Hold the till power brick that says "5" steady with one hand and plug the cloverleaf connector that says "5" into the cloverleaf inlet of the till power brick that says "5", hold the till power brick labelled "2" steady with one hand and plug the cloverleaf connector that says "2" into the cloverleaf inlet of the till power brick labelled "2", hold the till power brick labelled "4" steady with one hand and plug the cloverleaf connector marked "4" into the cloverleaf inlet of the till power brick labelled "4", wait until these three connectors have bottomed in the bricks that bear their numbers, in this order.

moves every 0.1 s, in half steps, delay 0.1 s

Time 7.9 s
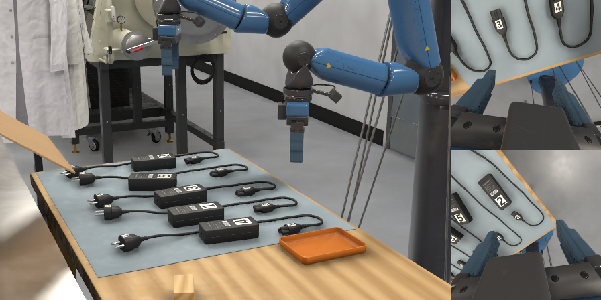C516 R461586738500600500509500600094e536551753 L543620646500600500509500600094e619575665

hold
B503502502
B509509506
B517517512
B524524516
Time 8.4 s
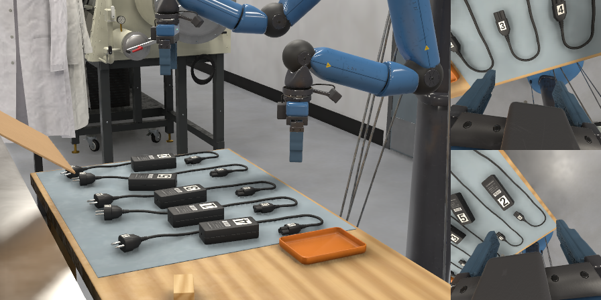C516 R459586735500600500508500600094e534551751 L542620644500600500508501600094e618575664

B528527519
B528528519
B525525517
R506496504 B519520513
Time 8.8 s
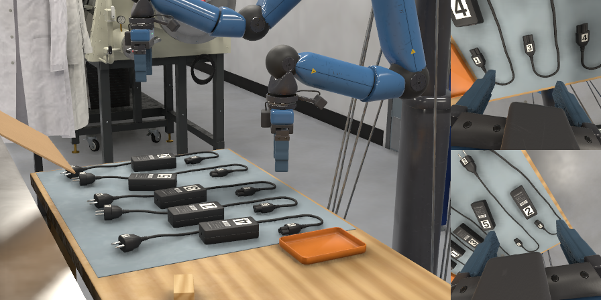C516 R442587711500600500502500600094e516551732 L530621625500600500502500600094e605575651

B511511509
hold
hold
hold
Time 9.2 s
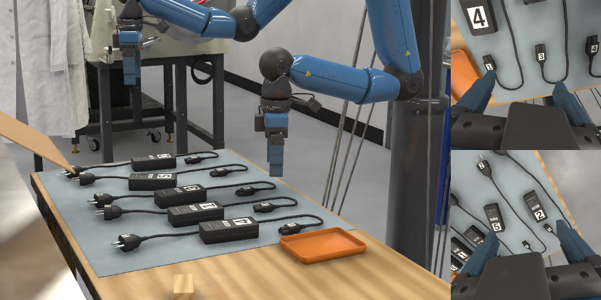C516 R440586706500600500500500600094e513551728 L529620622500600500500500600094e603575649

hold
hold
hold
hold
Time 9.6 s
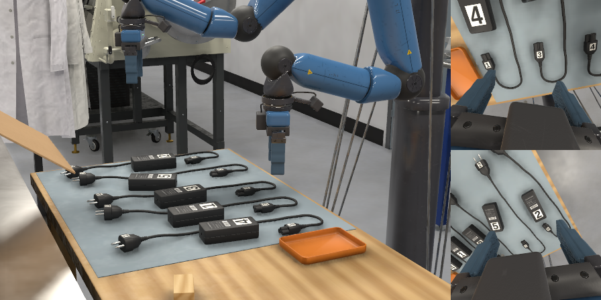C516 R440586707500600500500500600094e513551728 L529620623500600500500500600094e603575649

L503498501
hold
hold
R510506505499494504460 L494492514504498505460
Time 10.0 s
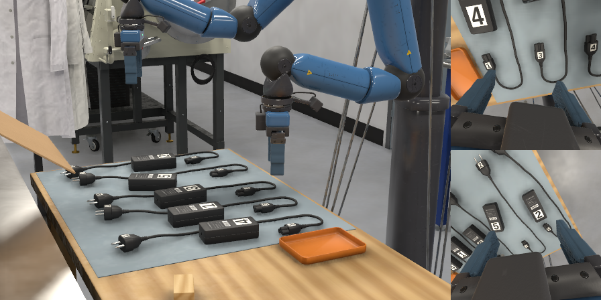C516 R440586707500600500500500600094e513551728 L529620622500600500500500600094e603575649

R520518508497488509460 L486486528507494510460
R531528513495484516460 L481476546512492517460
R544534519494478521500 L477466566516490524500
R554536525493474523460 L474460576520488529461
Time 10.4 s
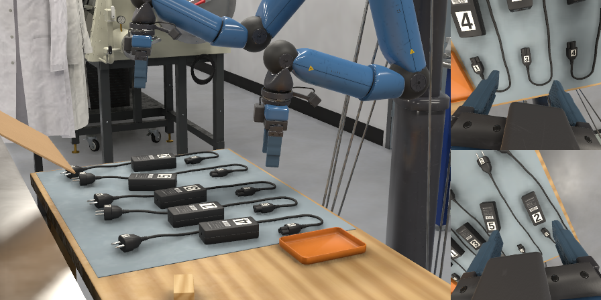C516 R445591709491600497490502599074e520559731 L526616630490599506496493600076e606574648

R554538525493472525473 L471456579521486531500
R553540523493472525500 L469456579521486531500
R551540521493474523500 L468456577520486529500
R551538521493474523500 L468456577522486529500
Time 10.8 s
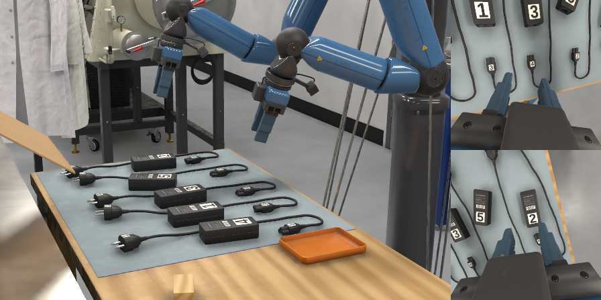C516 R458600715472595486466504594040e547575740 L518606650464591519488476596044e617570640

R550538520493474523500 L468456577522488531500
R548534518492476521500 L468454577521488531500
R543528518493478519500 L471454574520486529500
R531520513496486514500 L475458567519488527500
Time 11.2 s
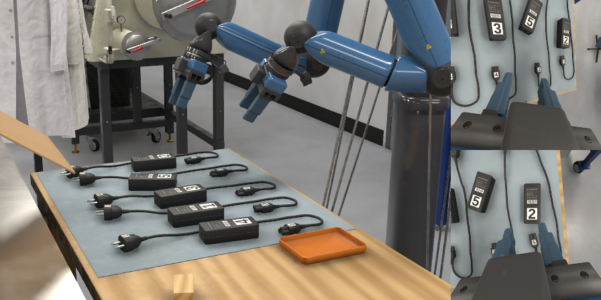C516 R469608719460588475449502586040e568579745 L511596666443578527486458590044e618568624

R517512507499492509500 L478466555516490522500
L482478537509494516500
L488486523506496511500
L495492510504498505500
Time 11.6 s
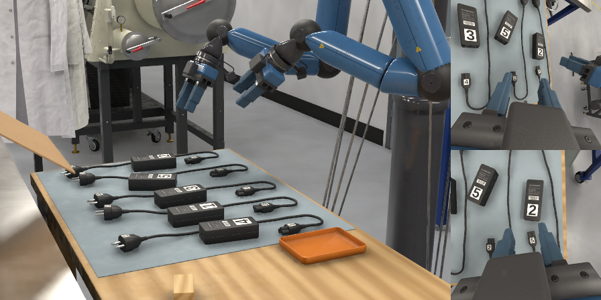C516 R471609720458587473445500584040e572580746 L508591675433568529487450586044e613569616

hold
L501500502
hold
R500502500
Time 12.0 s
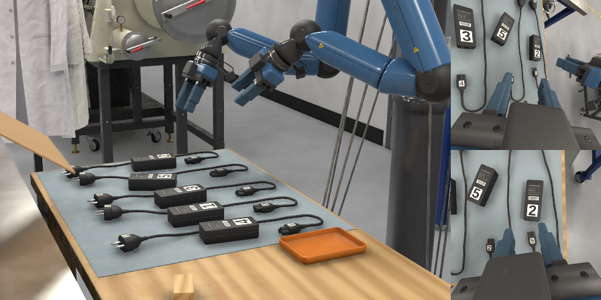C516 R471609720458587473446500584040e572580746 L508590676432567530487449585044e612569615

R500510500e502508499 L500508500e502508499
R500524500e502524499 L500524500e502522499
R500538500e500536500 L500538500e502534499
R500548500e503540501 L500548500e504538499
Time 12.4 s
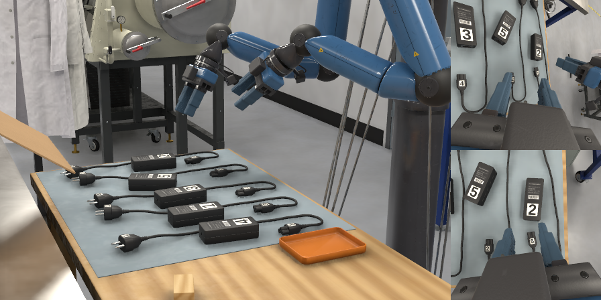C516 R471614720458587473446500584040e572584746 L508595676432567530487449585044e613573615

R500546500e503540501 L500546500e504538499
R502540499e502540499 L500540500e502538499
R500538500e500540500 L500538500e502538499
R500538500e500540500 L500538500e502538499
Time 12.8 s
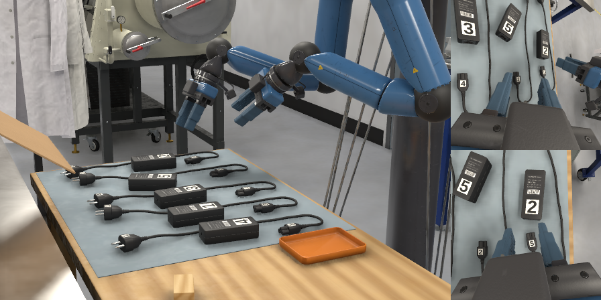C516 R471624720458587473446500584040e573593746 L508605676432567530487449585044e613582615

R500536500e500540500 L500536500e502538499
R500536500e500540500 L500536500e500540500
R500530500e498540501 L500530500e498540501
R500516500e497530499 L500516500e498530501
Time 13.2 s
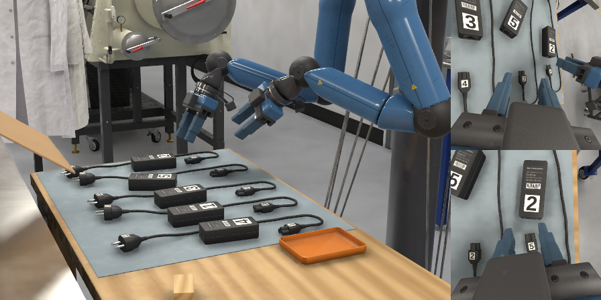C516 R471632720458587473446500584040e572602746 L508613675432567530487449585044e613590615

hold
hold
hold
hold
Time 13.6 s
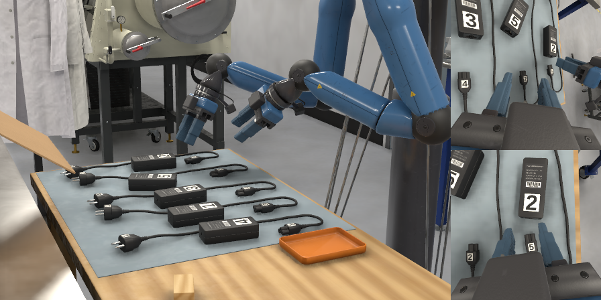C516 R471633720458587473446500584040e572603746 L507613676432567530487449585044e612592615

R501520502504500494500
R501540502508500487500
R501548502510498484500 L500500500
R501550502511498482500
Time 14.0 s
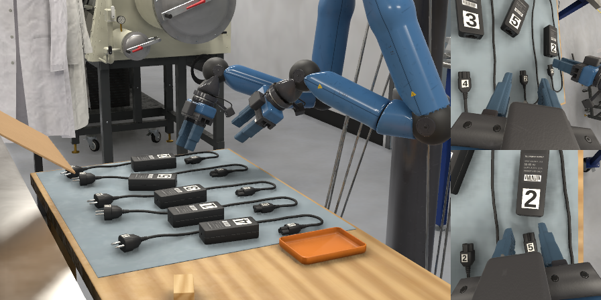C516 R471640720465591477445500584040e569603746 L508614676432567530487449585044e613592615

R501546504512500484500
R501536502508500487500
R503520501
hold
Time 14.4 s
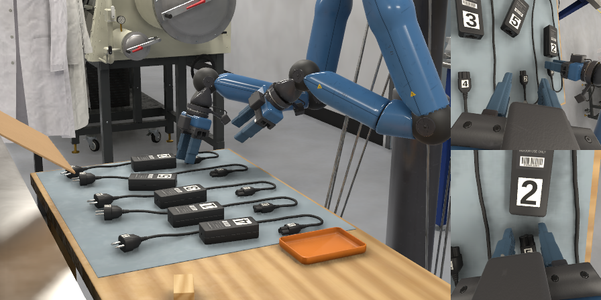C516 R471647721474595482445500583040e565602745 L508614675432567530487449585044e612592615

hold
R500498500500500500460
hold
R500500500
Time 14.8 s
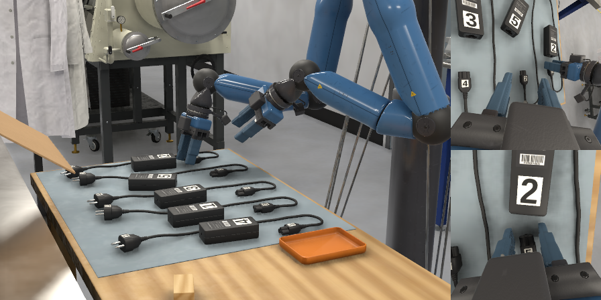C516 R471648721474595483445500583039e565602745 L508614676432567530487449585044e612592615

hold
hold
hold
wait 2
R503468495492502496500 L500500500504500501500
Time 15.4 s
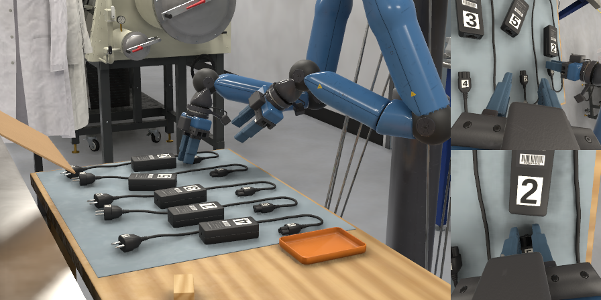C516 R471648721474595483445500583022e565602745 L508614676432567530487449585044e613592615

R506434486482504491500 L498500501509500501500
R511418469473504488500 L498500501513500502500
R518418452468504485500 L498500501518500503500
R522430438465504484500 L496502501522500503500
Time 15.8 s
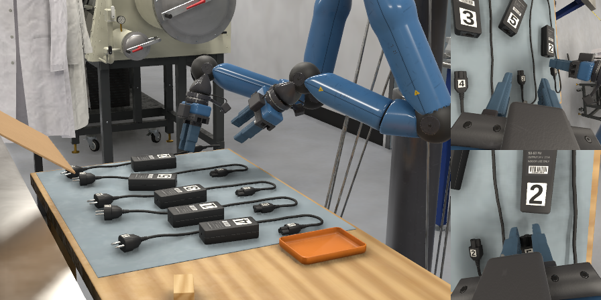C516 R473636717479593472447513584022e562602745 L507614676431564534488444582044e615591616

R525444429465504482500 L496500501527500504500
R530458423465504482500 L496500501529500505500
R531470419465506484500 L496500501528500503500
R528478424465506484500 L496500501528502503500
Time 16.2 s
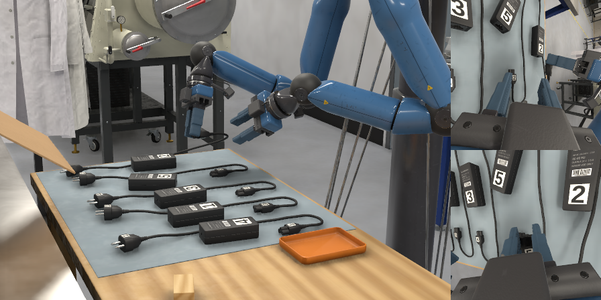C516 R479623702489585449454541579022e559601744 L506614676429555545489429569044e623589622

R527484433463504484500 L496500501529502505500
R520486445463504484500 L494500502529500505500
R514488460465506484500 L496498501528500503500
R510490472465506484500 L496498499527500504500
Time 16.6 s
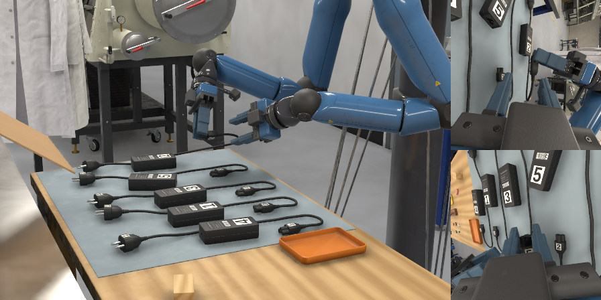C516 R485619686497568427464568564022e562602744 L505614676428539557493414550044e627588634

R507490477465506484500 L496498499528500503500
R507490481465506484500 L494498500528500503500
R506490486465506484500 L496498499528500503500
R505492488465506484500 L496500499528500503500
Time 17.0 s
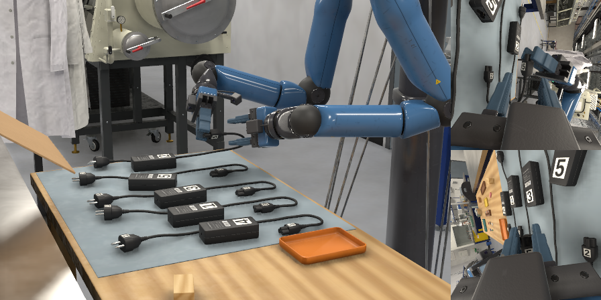C516 R486617682500547412477586545022e564602745 L504614676427524564495405531044e626588641

R503492491466504486500 L496500499529502505500
R502492493466504486500 L496498499527500504500
R502492493465506484500 L497498499524500503500
R502492493468506485500 L499498498518500503500
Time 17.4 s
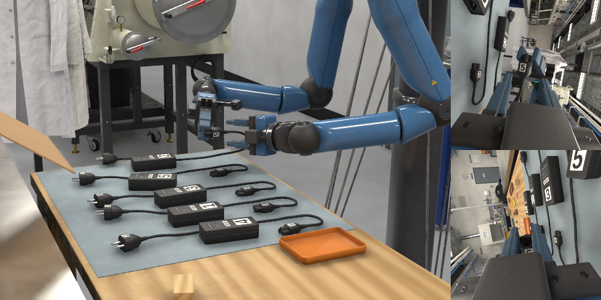C516 R487615680501522402489597522022e566603746 L503614676426508567498401510044e623590644

R502490493470504486500 L499498498511500503500
R501492496475504489500 L497498499509500501500
R499496498485504492500 L497500499507500502500
R499498498492502496500 L500500500
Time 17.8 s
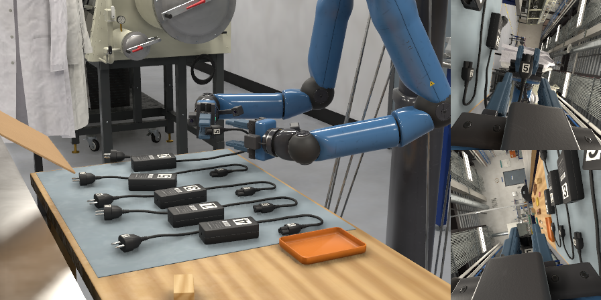C516 R487614678499502400499600502022e567603746 L503613675426501568500400501044e622591644

hold
hold
hold
hold
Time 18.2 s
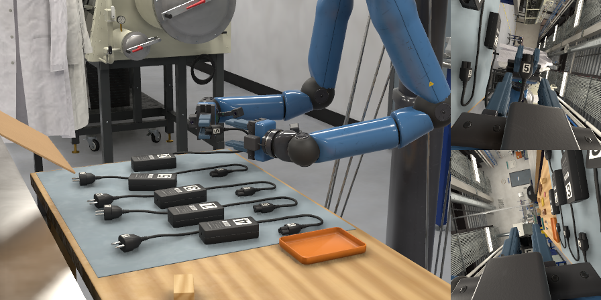C516 R487614678498500400500600500022e567603746 L503614675426500568500400500044e622591644

hold
hold
hold
hold
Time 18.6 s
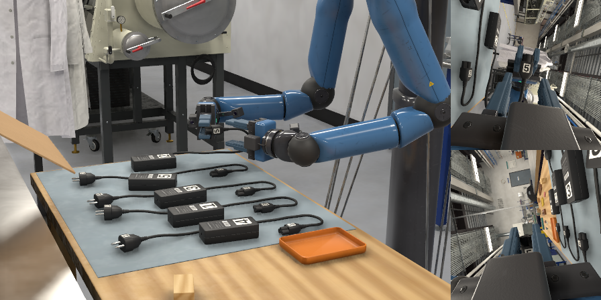C516 R487614678498500400500600500022e567603746 L503614675426500568500400500044e622591644

hold
hold
hold
hold
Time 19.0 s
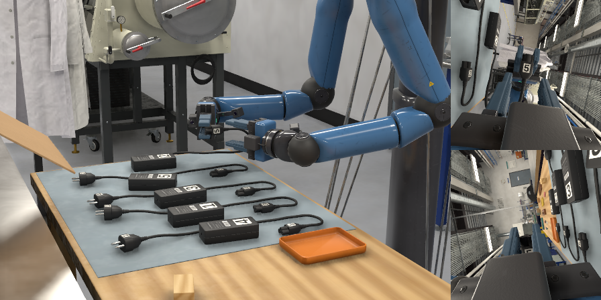C516 R487614678498500400500600500022e567603746 L503614675426500568500400500044e622591644

hold
hold
L490500509
L478500517
